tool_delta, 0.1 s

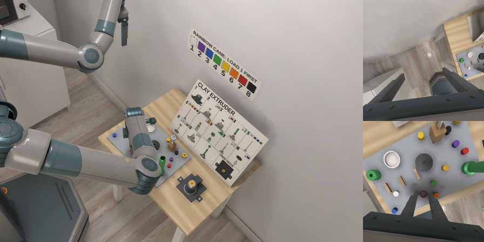R -40 1404 819, 0 100 0, 21 0 -98, 36. L -152 1124 1270, 0 100 0, 52 0 -85, 128. Base. Camera 1434, 11 81 58, 99 -13 0

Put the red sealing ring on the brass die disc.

R500500506500500500500 L500500500500500500500 B500500500
